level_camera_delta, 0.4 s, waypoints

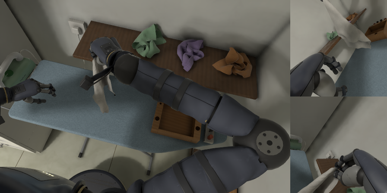R -115 522 408, -20 93 32, -50 -37 78, 0, tips 17 48 123, 25 57 124, 6 47 124, -10 43 56, -22 42 51. L -360 750 381, 36 91 23, -76 42 -49, 36, tips 15 -21 124, 24 -72 125, 6 -73 125, -10 -40 66, -22 -39 59. Base. Camera 1833, 6 88 47, 100 -7 0

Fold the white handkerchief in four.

R500500500500500500500t504537475i496482492m498482487r500500500l501499500 L500500500500500500499t500500500i500500500m500500500r500500500l500500499 B500500500
